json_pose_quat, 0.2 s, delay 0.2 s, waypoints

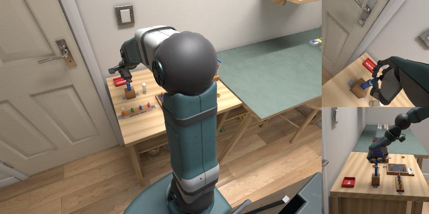R 608 -47 931, 0 0 -100, 99 -12 0, 0, tips 13 35 106, 25 56 108, 7 44 72. Camera 6 132 1424, 56 -35 -75, -53 -85 0
{"arm": {"position": [0.608, -0.047, 0.931], "rotation": [0.002, -0.747, -0.665, 0.000], "gripper": 0.000, "thumb": [0.013, 0.035, 0.106], "index": [0.025, 0.056, 0.108], "middle": [0.007, 0.044, 0.072]}}

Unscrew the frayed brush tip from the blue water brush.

{"arm": {"position": [0.608, -0.047, 0.930], "rotation": [0.001, -0.747, -0.665, 0.001], "gripper": 0.006, "thumb": [0.017, 0.032, 0.106], "index": [0.020, 0.062, 0.108]}}
